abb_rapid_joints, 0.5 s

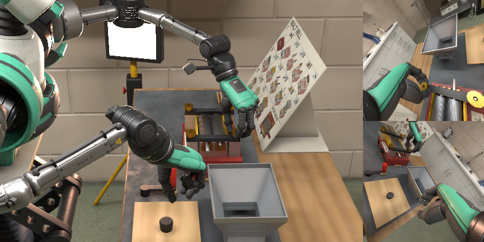R joints -24 82 41 132 88 -63 3, 414 -270 203, 0 0 -100, 82 57 0, 18, tips 15 31 124, 23 63 125, 6 64 125, -10 40 66, -21 39 60. L joints 98 43 -93 94 90 -49 -1, 568 68 144, -1 0 -100, -61 79 0, 15, tips 17 -31 124, 24 -59 125, 6 -63 125, -10 -41 57, -22 -41 51. Torso joints 215. Base. Camera 385 -1152 858, 3 87 -49, 100 -4 0
T_ROB_R: MoveAbsJ [-24.3,81.9,41.3,132.1,88.4,-63.2,3.0], vmax, fine, tool0;
T_ROB_R: g_MoveTo 17.8;
T_ROB_R: Set_thumb [15.2,30.8,124.3];
T_ROB_R: Set_index [23.4,63.4,125.0];
T_ROB_R: Set_middle [5.7,63.7,125.0];
T_ROB_R: Set_ring [-10.1,40.2,65.9];
T_ROB_R: Set_little [-21.1,38.8,59.5];
T_ROB_L: MoveAbsJ [97.9,42.5,-93.5,93.8,89.9,-49.0,-1.2], vmax, fine, tool0;
T_ROB_L: g_MoveTo 15.4;
T_ROB_L: Set_thumb [16.9,-30.6,124.1];
T_ROB_L: Set_index [23.7,-59.3,125.0];
T_ROB_L: Set_middle [6.0,-62.7,125.4];
T_ROB_L: Set_ring [-9.9,-41.0,57.0];
T_ROB_L: Set_little [-21.5,-41.0,51.3];
Set_torso [215.2];
Set_base [0.0,0.0,0.0];

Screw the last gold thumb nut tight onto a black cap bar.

T_ROB_R: MoveAbsJ [-24.2,82.0,41.4,131.9,88.6,-63.3,2.8], vmax, fine, tool0;
T_ROB_R: g_MoveTo 18.3;
T_ROB_R: Set_thumb [15.2,31.3,124.3];
T_ROB_R: Set_ring [-10.2,40.2,66.0];
T_ROB_R: Set_little [-21.6,38.7,59.9];
T_ROB_L: MoveAbsJ [90.6,23.8,-78.9,57.5,115.9,-84.8,-80.0], vmax, fine, tool0;
T_ROB_L: g_MoveTo 0.5;
T_ROB_L: Set_thumb [14.0,-51.6,116.7];
T_ROB_L: Set_index [21.4,-49.2,121.5];
T_ROB_L: Set_middle [6.0,-52.7,120.9];
T_ROB_L: Set_ring [-10.1,-43.2,55.8];
T_ROB_L: Set_little [-21.6,-42.2,51.1];
Set_torso [213.9];
Set_base [-0.1,0.1,0.0];
